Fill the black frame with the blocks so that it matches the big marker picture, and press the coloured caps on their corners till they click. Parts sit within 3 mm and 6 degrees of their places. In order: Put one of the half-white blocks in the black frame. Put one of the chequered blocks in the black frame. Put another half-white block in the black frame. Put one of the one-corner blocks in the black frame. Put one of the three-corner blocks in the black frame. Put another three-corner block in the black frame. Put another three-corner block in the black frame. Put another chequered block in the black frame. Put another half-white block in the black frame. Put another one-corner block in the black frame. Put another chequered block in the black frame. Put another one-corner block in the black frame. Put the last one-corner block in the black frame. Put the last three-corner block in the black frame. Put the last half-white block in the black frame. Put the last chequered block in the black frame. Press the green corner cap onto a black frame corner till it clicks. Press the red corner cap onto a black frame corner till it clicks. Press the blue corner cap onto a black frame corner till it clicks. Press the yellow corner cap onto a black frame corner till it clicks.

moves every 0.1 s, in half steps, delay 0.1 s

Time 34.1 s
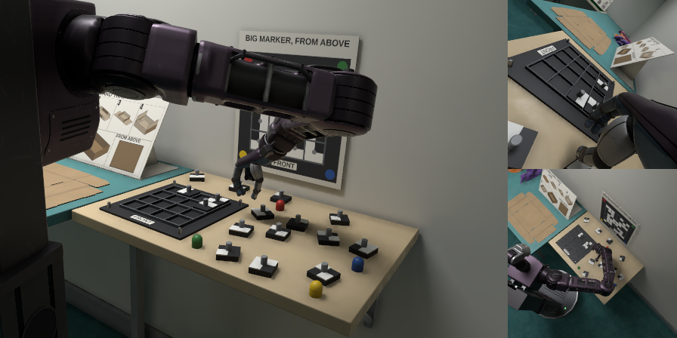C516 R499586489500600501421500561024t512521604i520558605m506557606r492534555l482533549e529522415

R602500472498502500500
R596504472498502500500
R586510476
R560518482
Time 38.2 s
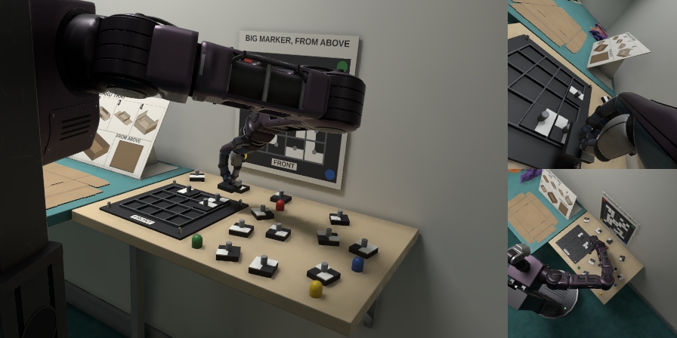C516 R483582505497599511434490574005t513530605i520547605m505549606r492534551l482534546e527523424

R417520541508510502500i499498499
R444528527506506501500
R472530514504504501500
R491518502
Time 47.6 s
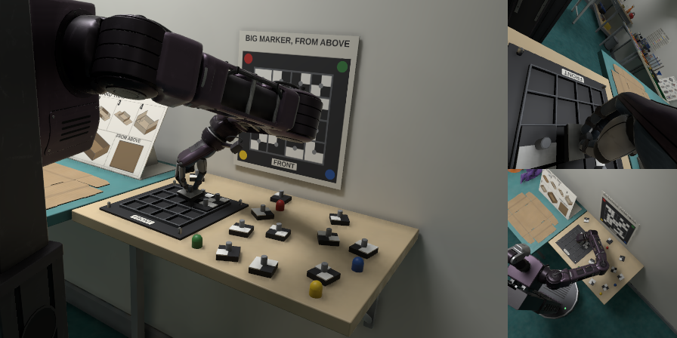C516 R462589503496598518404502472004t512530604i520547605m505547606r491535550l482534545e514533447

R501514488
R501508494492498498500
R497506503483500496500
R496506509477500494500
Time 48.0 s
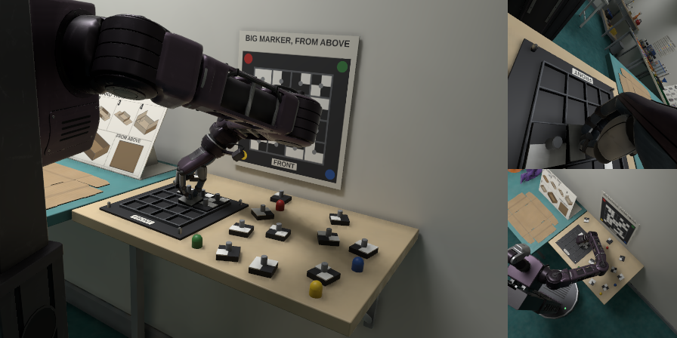C516 R462592501496598518406502466004t512530604i520547605m505547606r491535550l482534545e514534447

R496506509479500495500e474494539
R497504505486500497500t501505499i499498500m500497499e483490525
Rr500500501
hold
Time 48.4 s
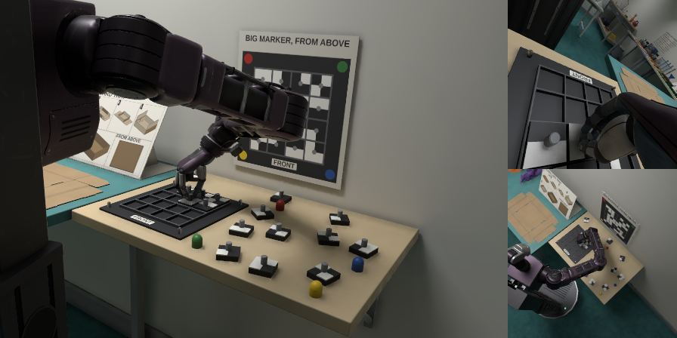C516 R462594503499600504406500466004t512530604i520547605m505547606r491535550l482534545e509533453

hold
Rt500505499m500498499
R498498500t500502500i500499500m500499500e504490499
Rt500499500i500501500m500501500e503488503
R500494498t500497500i500503500m500503500
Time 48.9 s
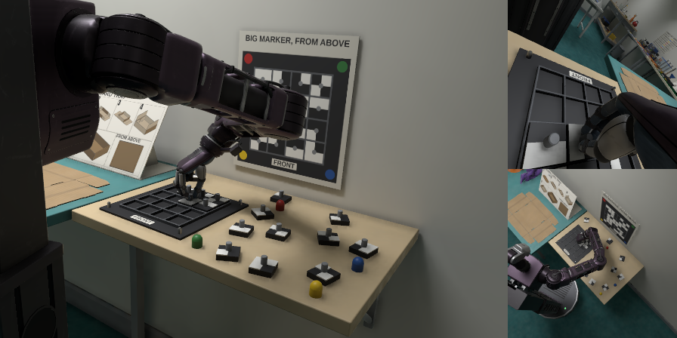C516 R462593503499600504406500466005t512529605i520547606m505547606r491534550l482534546e509533454

R502480499500504500500t500495500i500506500m500505500
R511466497500508500500t500491499i500511499m500511499r500500502l500500501
R541464492498518500500t500495500i500508500m500508500l500499503e530476470
R576468486498528500500m500505500e543474453
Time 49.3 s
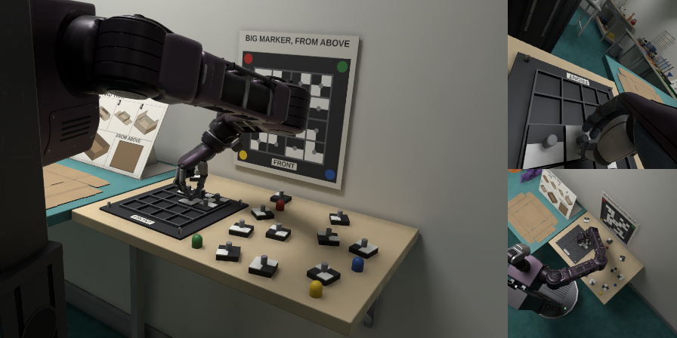C516 R463590503499600504405500469016t512524605i520553605m505552606r492534551l482534546e511530453

R598480481498536500500i500501500m500501500r500500502l501499502e547480437
R602492480498538500500l501500501e543482436
R604498481498538500500r500500502l501500501
R601500482498536500500l500500501
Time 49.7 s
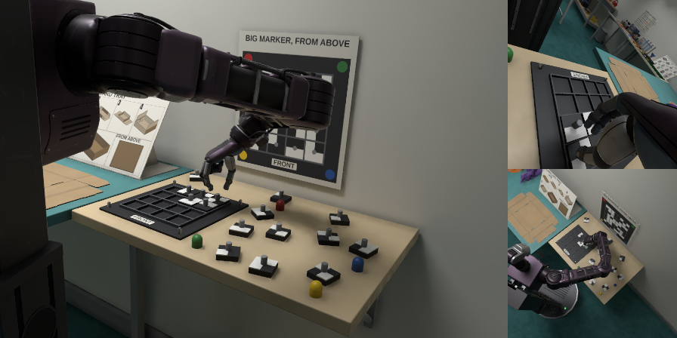C516 R481586499500600503400500492023t512521605i520557605m505557606r492534553l482533549e520525441

R599504482496534501500l500500501
R589508483498532500500r500499501
R561516488498524500500
R530522495500514500500
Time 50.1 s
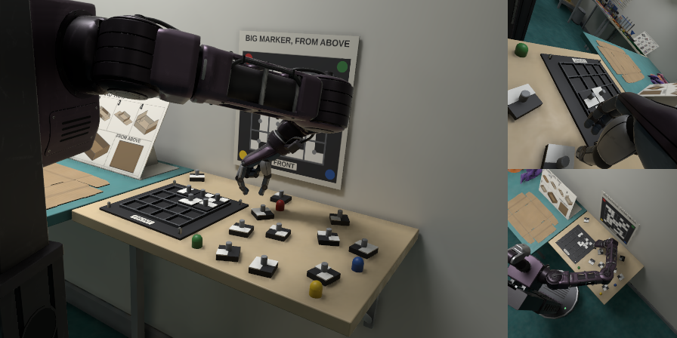C516 R502586496500600501401500517023t512521605i520557605m505557605r492534555l482533550e524524431

R509516498500506500500
hold
hold
hold
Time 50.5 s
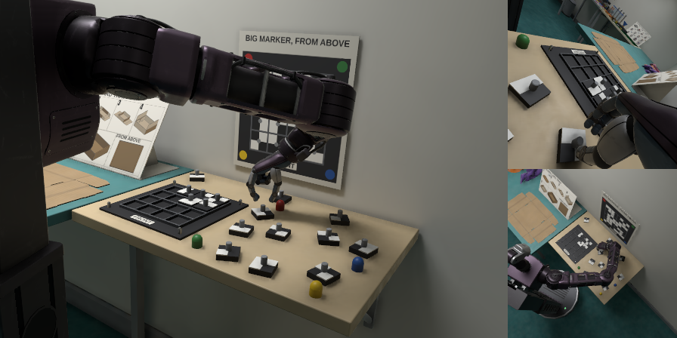C516 R506590495500600500403500523023t512521605i520557605m505557605r492533555l482533550e525526430

R498510500t500502499m500499499
R496520499t500503500i500497500m500497500
R496524499t501506499i500498500m500498500
R498522500t500502500i500497500m500498500
R498512500t501504499m500498499
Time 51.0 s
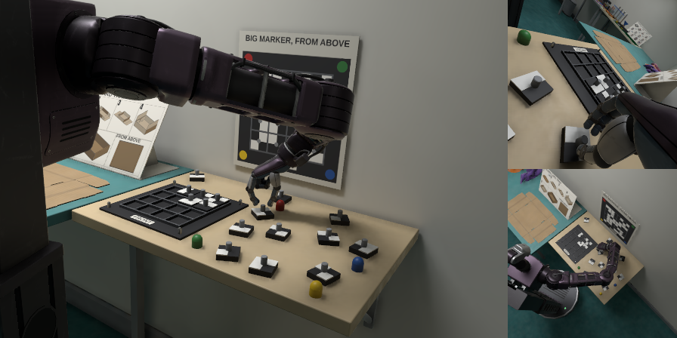C516 R506593495500600500403500523018t512524605i520556605m505555605r492533555l482533550e524527430

R498504500t500499500m500499500
R499500498
Rt500503500i500496500m500496500
Rt500503500
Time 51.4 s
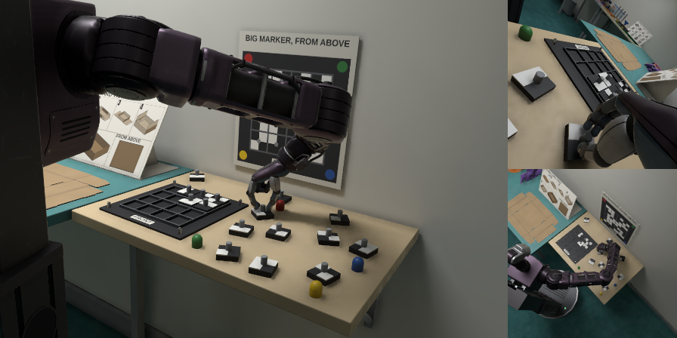C516 R506595495500600501403500523016t513525604i520554605m505554605r492533555l482533550e524528431

Rt500504500i500495500m500495500
Rt500503500i500495500m500496500
Rt500503500i500495500m500496500
Rt500499500i500495500m500499500
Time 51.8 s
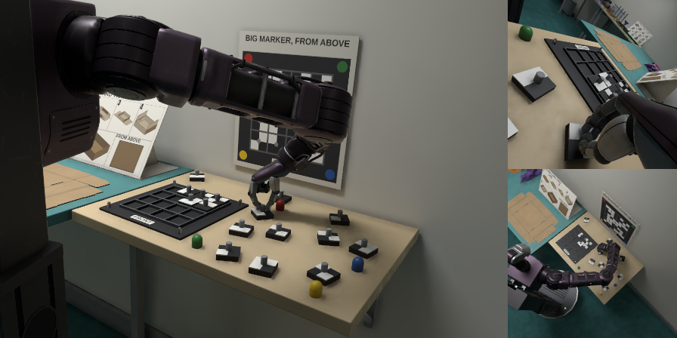C516 R506595495500600501403500523007t513529604i520548605m505549605r492533555l482533550e524528431

Rt500502499i499499499
Rt500506498i499498499m500498499r500501498l500500499
R496490499i499500499r500500497l501500498
R494474499500496498500t501505499
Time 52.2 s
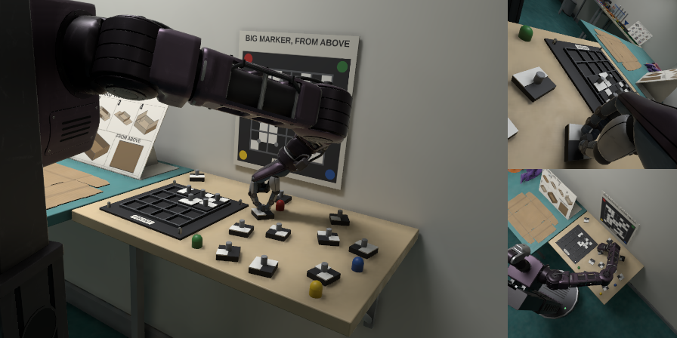C516 R506595495500600500403500523006t513529604i520547605m505548605r492534554l482533549e524528431

R479456493502488499500i500498499r500500498l501500498e508474492
R455442482505478497500r500501498
R429444472507470498500t500503499l500501499
R412460465507468498500t500504499l500501499
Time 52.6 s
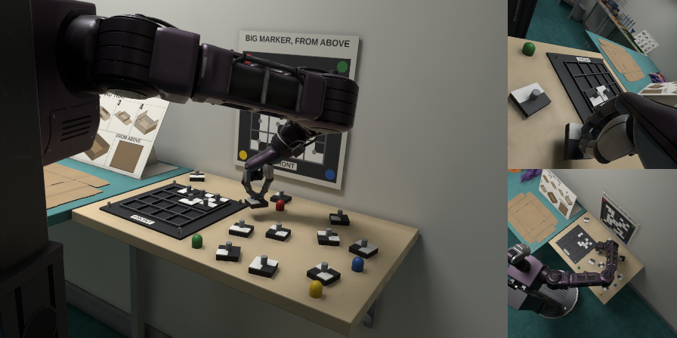C516 R500586493501600503401501512005t513530604i520548605m505548605r492534552l483533547e525524429

R402480463509466498500t500505499m500497499
R400492463508466500500r500500499l500500499
R399498460508466500500l500500499
R401500461508466500500i499497499r500501499e493504519
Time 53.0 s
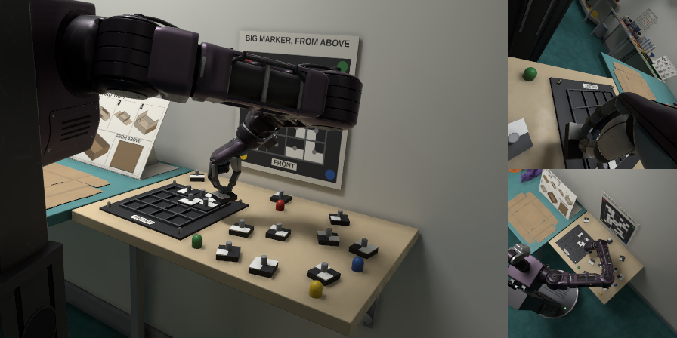C516 R481582485501600509401503488005t513530604i520548605m505548605r492534551l482534546e526522427

R403508461508466502500e492506523
R410518465508468502500
R431526472506474501500
R461530484504484501500
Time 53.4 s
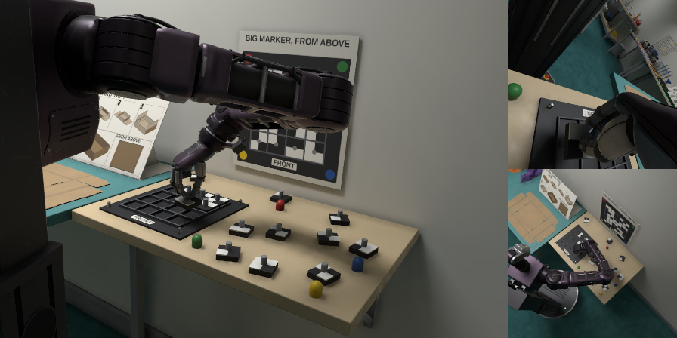C516 R462584478498599515406504466005t513530604i520548605m505548605r492535550l482534545e524524432

R485524494501492502500
hold
R498502500
hold
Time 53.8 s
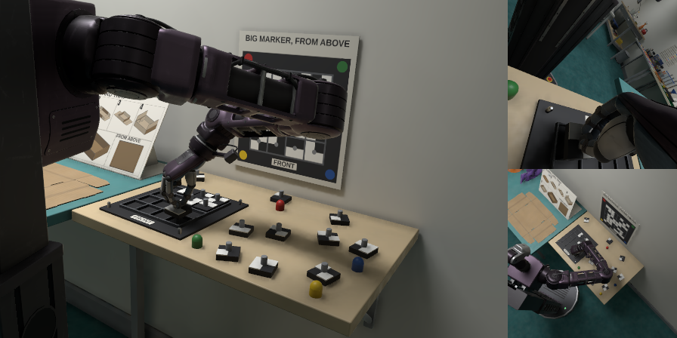C516 R458588477496599516408503461005t513530604i520548605m505548605r492535550l482534545e523527434

hold
R499510498505498497500
R500520494511496497500
R500518490
R501512488
R500508494492500498500
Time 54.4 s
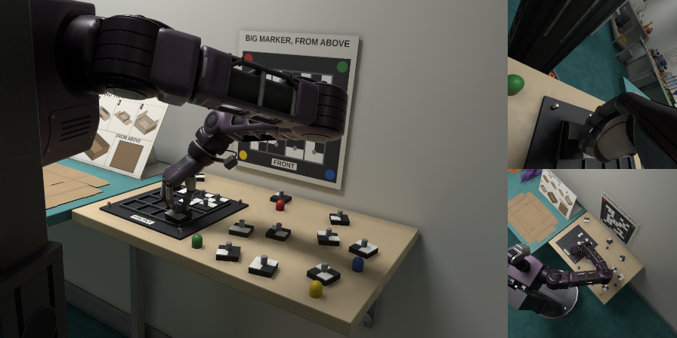C516 R459591476497598521409506459005t513530604i520548605m505548605r492535550l482534545e523528433

R497506503482500498500
R496506509476500496500
R495508511477500494500i500498500
Rt501504499i500499500
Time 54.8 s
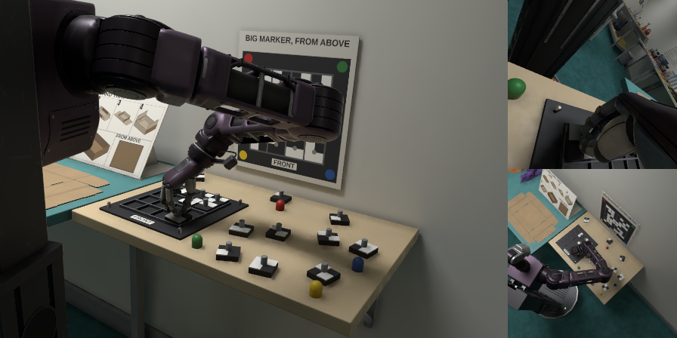C516 R459593476499599511409503459005t513530604i520547605m505548605r492535550l482534545e521529436

hold
R498500500500500500500r500499501
hold
hold
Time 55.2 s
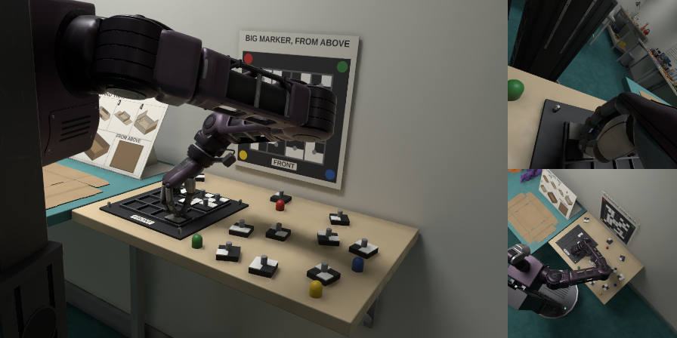C516 R459593477500600505409502459005t513530605i520547605m505548605r492535550l482534545e519530439

Rt500503499m500498499
R498498500t500501500i500499500m500499500
R498496500t500499500i500501500m500501500
R498494500t500497500i500504500m500504500
R503478495t500495500i500506500m500505500
R512462484t500492500i500509500m500509500r500500502l500500501
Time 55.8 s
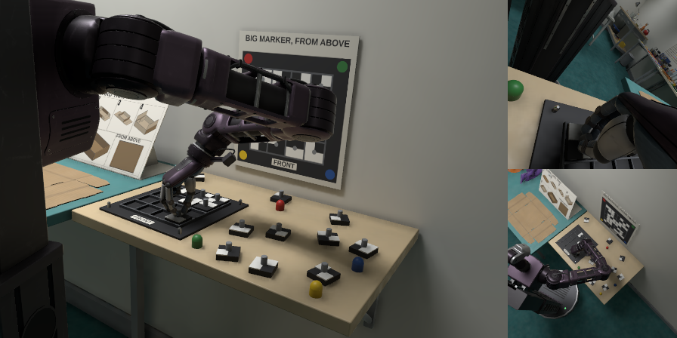C516 R459593477500600505409502459008t513528605i520549605m505549605r492534551l482534545e520530439

R539462460498500500500t500495500m500506500r500499502
R564472434498498500500r500500503l500500501
R580486419498498500500l500500501
R584496414496498501500r500500502l500500501
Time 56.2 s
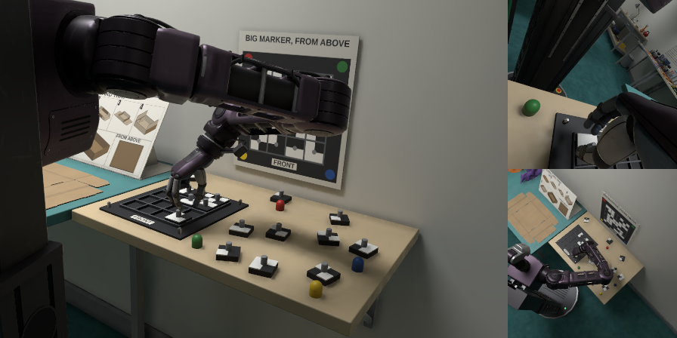C516 R466586469501600504409502458022t513522605i520557605m505557605r492534553l482534546e525525429

R584500414l500500501
R583500416496498499500i499500500r500500501l500500501
R583500416496496499500l501499503
R583500418
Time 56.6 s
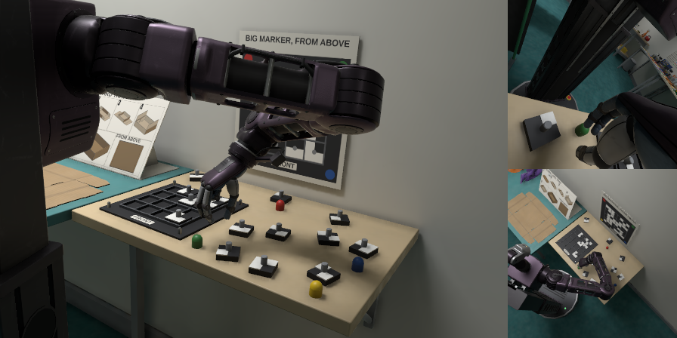C516 R484585451500600503410501457023t513522605i520557605m505557605r492534555l482534548e530519407

R582502420496498499500
R574506426
R552516447
R528524470498498500500
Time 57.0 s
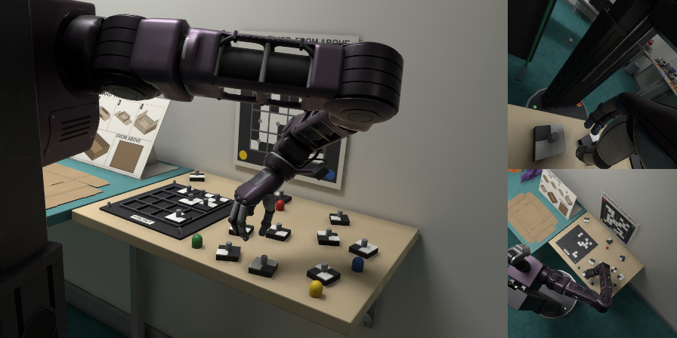C516 R501586435500600501410500456023t513522605i520558605m505557605r492534555l483533550e529511390

R511518490
hold
hold
hold
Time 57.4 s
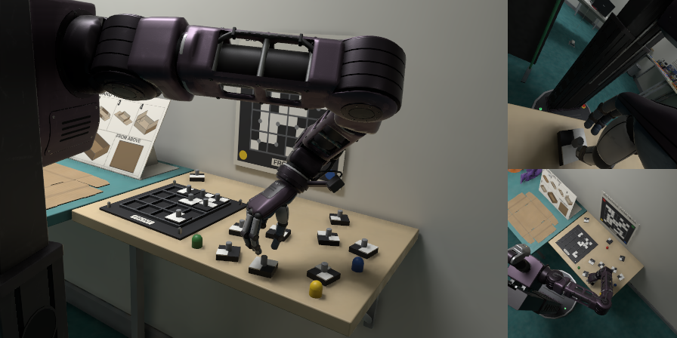C516 R505589431500600501411500455023t513522605i520558605m505557605r492534555l483533550e528511388

hold
R498500501
hold
R498500501
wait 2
R498512501t500501500i500499500m500499500
R498522501
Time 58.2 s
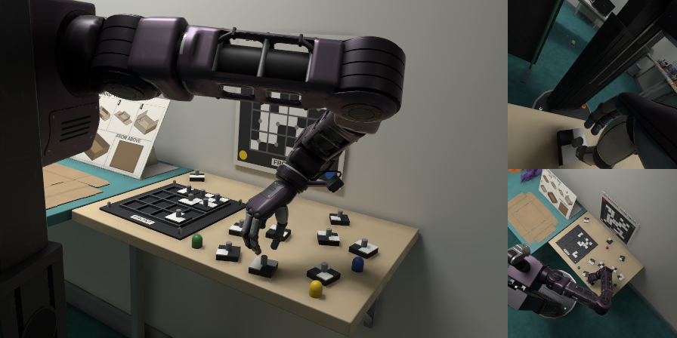C516 R505590431500600501411500455023t513522605i520558605m505557605r492534555l483533550e528511389

R498526501t500506499i500497499m500497499l500500499
R500522500t500502500i500497500m500498500l499500500
R498514500t500504499m500498499l500500499
Rt500499500m500499500l500500501
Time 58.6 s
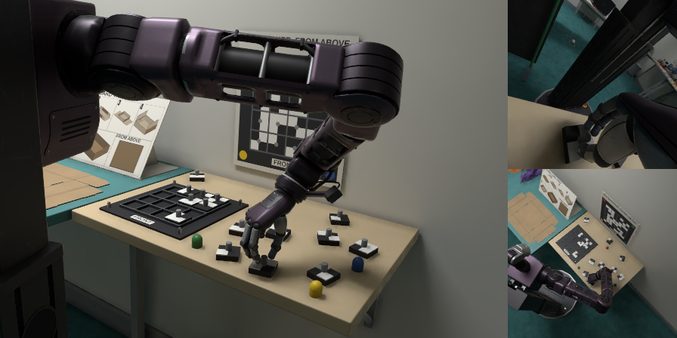C516 R505595431500600500411500455017t513525604i520555605m505554605r492534555l482533550e529512391

hold
Rt500503501i500495500m500496501
hold
Rt500504500i500494500m500495500
Rt500506500i500494500m500494500
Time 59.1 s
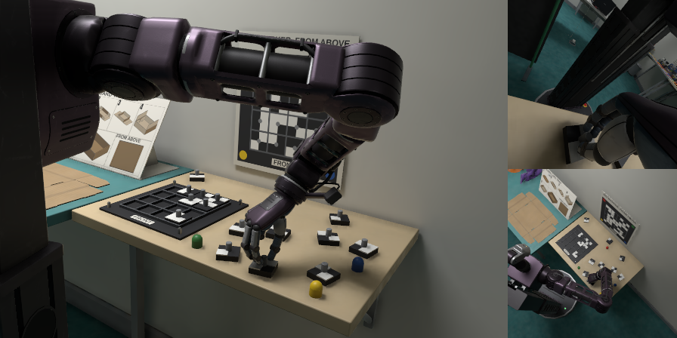C516 R504595431500600501411500455011t513527605i520551606m505551606r492534555l482533551e529513391

Rt500506500i500494500m500494500
Rt500501500i500499500m500495500
R500500502t500505498i499496498m500498498l500500499
Rt500509497i499495498m500498498r500500498l500500498
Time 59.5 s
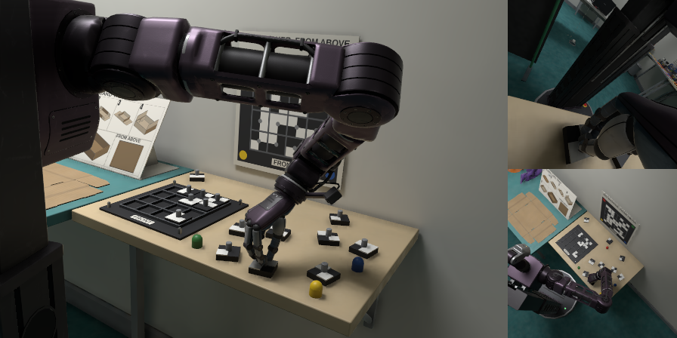C516 R504595431500600501411500455006t513529606i520547606m505547606r492534555l482533551e529513391

R498498501t500508497i499496498m500499498
R496480501r500500498l501500498
R492460508500502500500t501506498r500500498l501500498
R474446531502504500500
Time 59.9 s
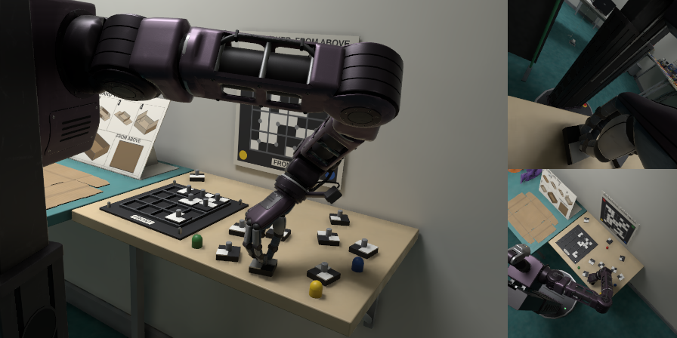C516 R504594431500600501411500455005t512530605i520547606m505547605r492534553l482533549e529512391

R454442552504506501500m500497499r500501498
R437456571505508503500
R430476581505508503500l500501499
R427490587505508503500t502507498e507526578
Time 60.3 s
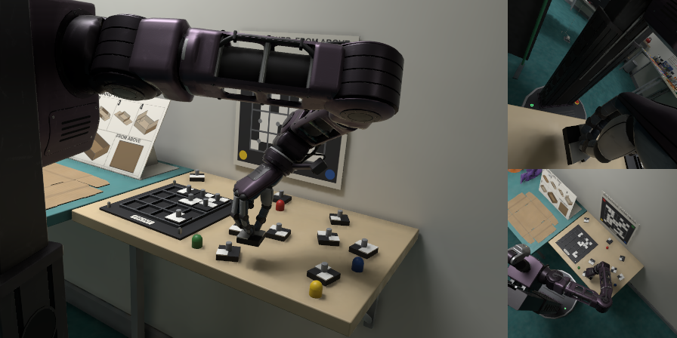C516 R496583440499600503409501459005t512529605i520547605m505547605r492535551l483533547e529512393

R425496586506508501500r499500499
R425498584506508501500l500501499
R426500582505508503500
R425500584505508503500i499495499r500500499
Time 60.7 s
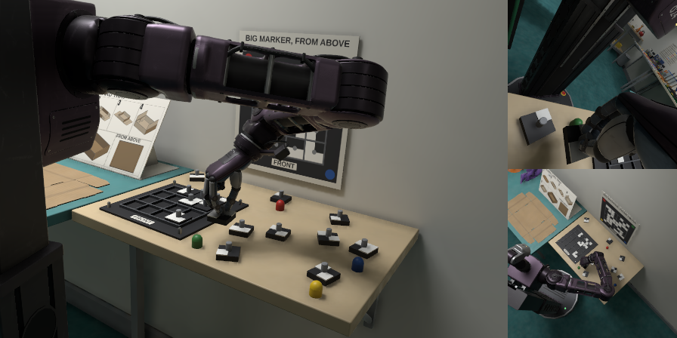C516 R481582458498600506407501464005t513529605i520548605m505547605r491535550l482534546e530518410

R425500584506508501500
R425502586508508502500
R425500586508508502500e468516587
R425500584508510502500e462512585
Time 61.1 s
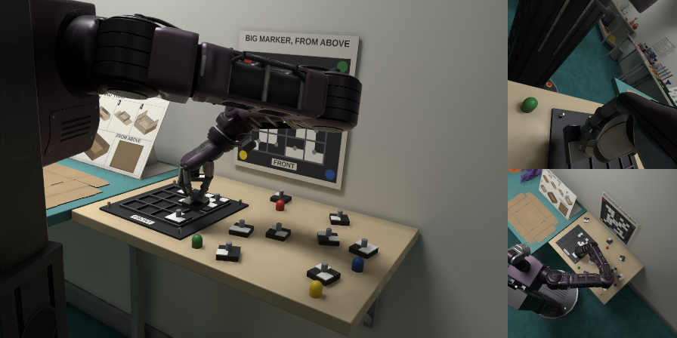C516 R466582476497599510405501469005t513529605i520547606m505547605r491535550l482534545e525523429

R426502582506508501500e457514582
R429512579506508501500e452518577
R437522571506508501500
R459530547506506500500
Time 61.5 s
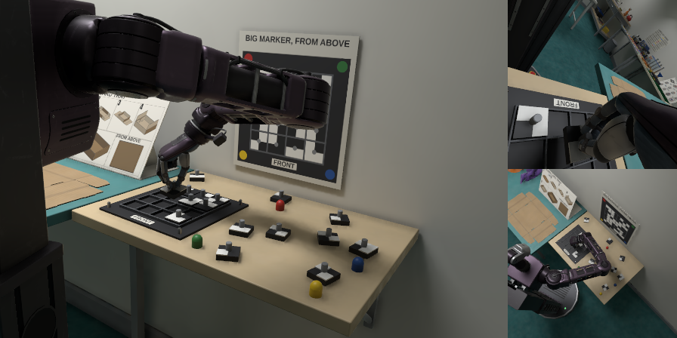C516 R451583493497599513403500475005t513529605i520547606m505547605r492535550l482534545e516526447

R480530522
R495520505
R498508500
R498502500502500500500
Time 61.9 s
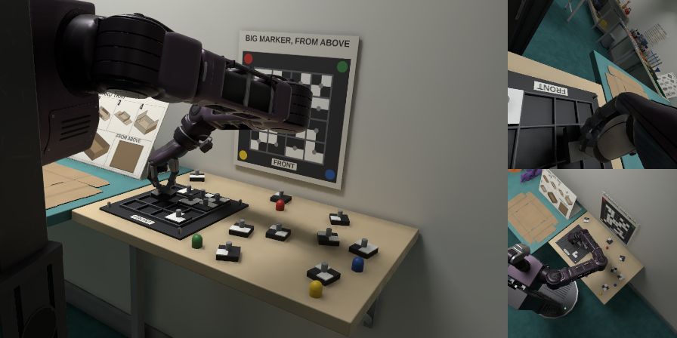C516 R446588500497599516403501477005t513529605i520547606m505547605r492535550l482534545e511530453

hold
R499500498
R497508495498498501500
R496518493495494503500
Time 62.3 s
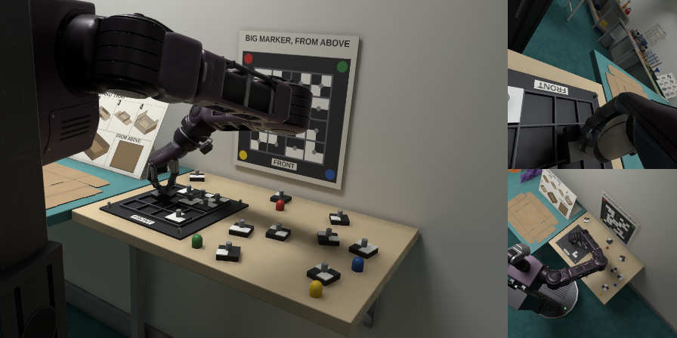C516 R446588500497599517403501477005t513529605i520547606m505547605r492535550l482534545e511530452

R497518489
R500512490498498500500
R500508494490500498500
R498506501483500496500
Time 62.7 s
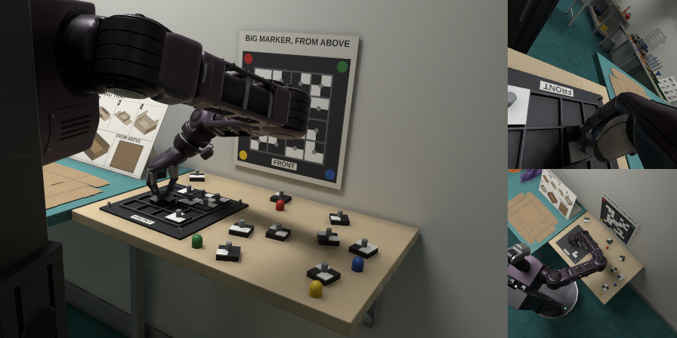C516 R445592498495599514403499474005t513529605i520547606m505547605r492535550l482534545e510532452

R496508509476500496500
R495508511478498497500
R497504505486498497500
hold
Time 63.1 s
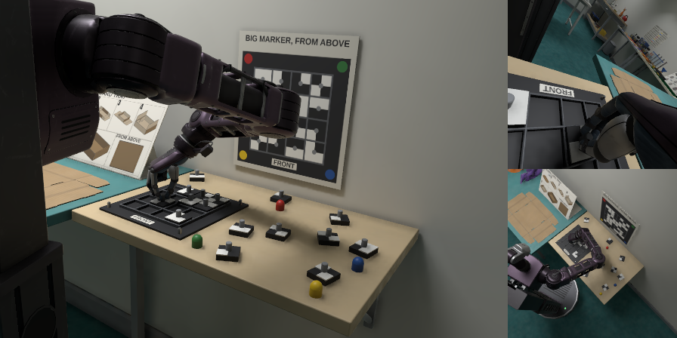C516 R445593499497600500403497474005t513529605i520547606m505547605r492535550l482534545e506533457

hold
hold
R498500500
Rt500505499i500497499m500498499
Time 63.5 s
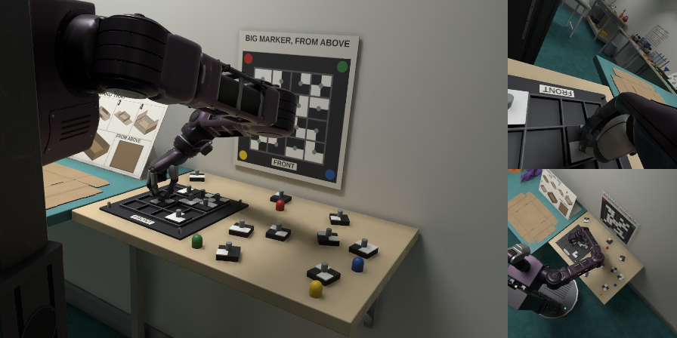C516 R445593499498600498404498474005t513529605i520547606m505547605r492535550l482534545e505533458

Rt500502500i500499500m500499500
R498498500t500499500i500501500m500501500
Rt500497500i500503500m500504500
R499494498t500495500i500505500m500506500
R503478495500502500500t500491499i500512499m500510499r500500502l500499502
R512462486500504500500t500495500i499509500m500507500l500499503
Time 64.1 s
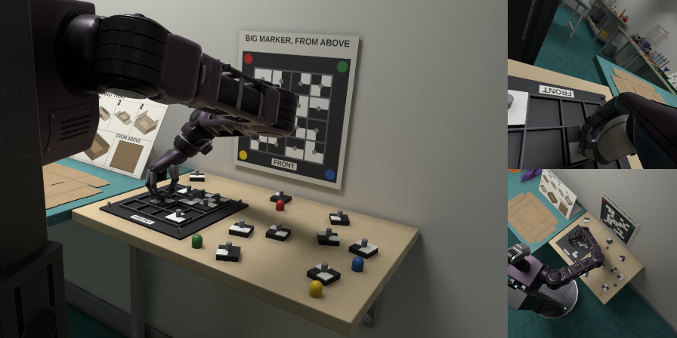C516 R445593499498600498404498474013t513525605i520551606m505552605r492535550l482534545e505533458

R540460463500508500500i499505500e550468457
R567472438500512500500r500500502l501499502
R585484424500514500500l500499502
R587494423500516500500r500500502l500500501
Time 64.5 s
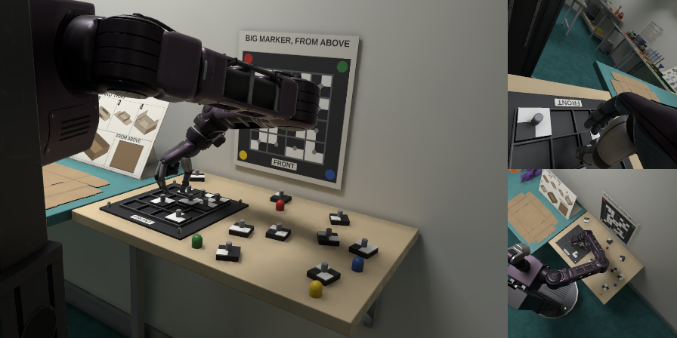C516 R456586491498600498402498480023t513521605i519558606m505557605r492535552l482533549e514528449

R587500423500516498500r500500502l500500501
R590502422500514498500
R587500423500514500500
R587500423498514500500r500499501
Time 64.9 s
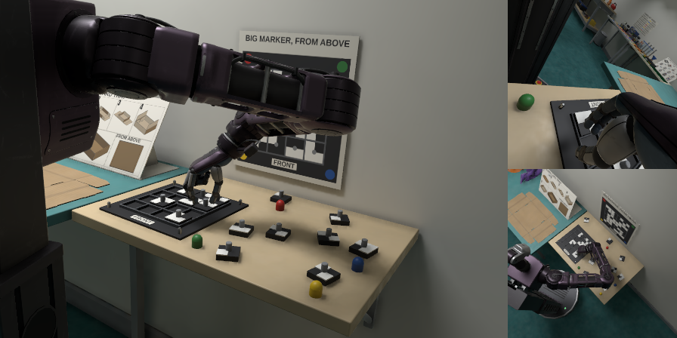C516 R474586475499600500400499491023t513521605i519558606m505557605r492535554l482533550e526524427

R589500423498514500500
R587500425500514500500
R587500425500514498500
R587500425499514498500
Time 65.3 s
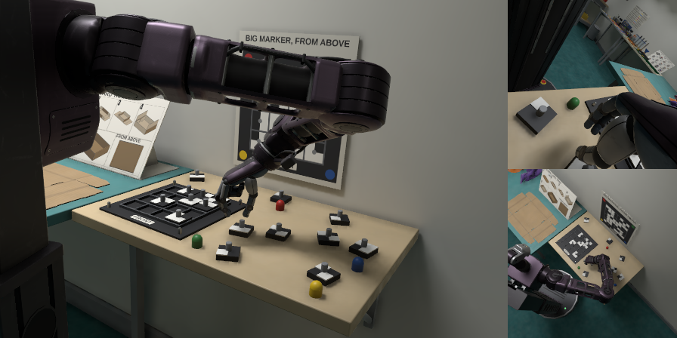C516 R493586459498600500400498502023t513521605i519558606m505557605r492534555l482533550e530518405

R589500425498514500500
R587500425500514500500
R587500423500514498500
R587502425500514498500e486478447
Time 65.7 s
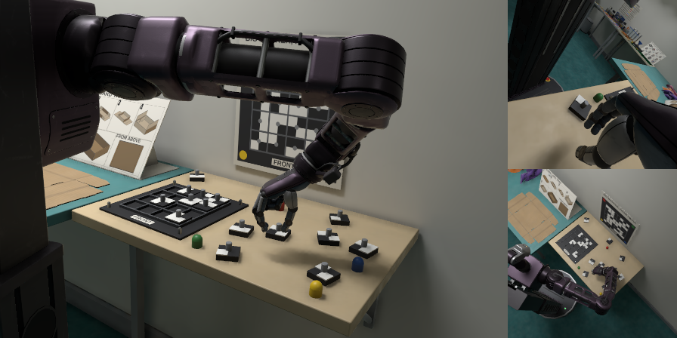C516 R512586443499600500401498512023t513521605i519558606m505557605r492534555l482533550e528510388

R586504427499514498500e488488458
R579508433499514498500
R555516452498510500500
R530524472498506500500
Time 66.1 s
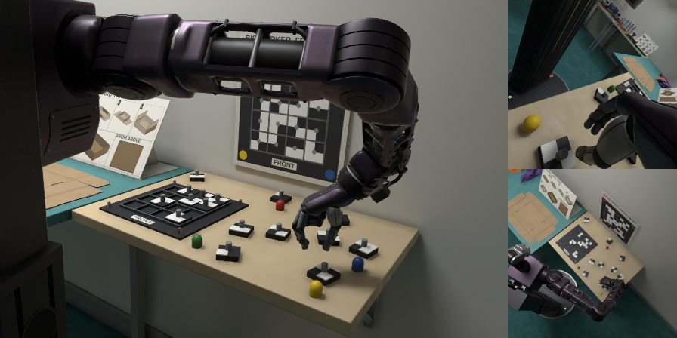C516 R529587428499600501402499522023t513521605i519558606m505557605r492534555l482533550e525506379

R511518490
hold
hold
hold
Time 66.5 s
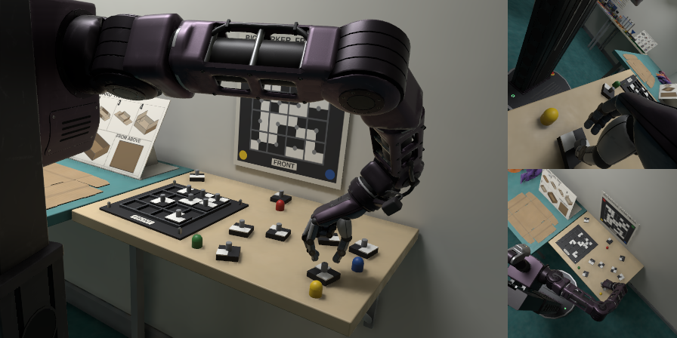C516 R531590426499600500403499524023t513521605i519558606m505557605r492534555l482533550e526507380

R500508506t500501500i501499500m500499500
R500516508t500502500i500498500
R500522506t500506498i500495499m500498499r500500499
R500520502t500502500i500497500m500497500r500500501
